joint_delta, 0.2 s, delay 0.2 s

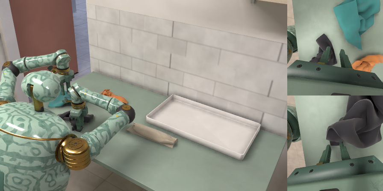R joints 115 6 -82 106 -126 120 128, 438 42 33, -1 0 -100, 93 38 -1, 28. L joints 136 49 -91 106 -116 128 103, 528 234 138, 0 0 -100, 100 0 0, 32. Torso joints 110. Base. Camera -445 -943 972, 72 48 -50, 56 -83 2

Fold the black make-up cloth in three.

R485501490504489488507500 L500500500499500500500500 B500500500
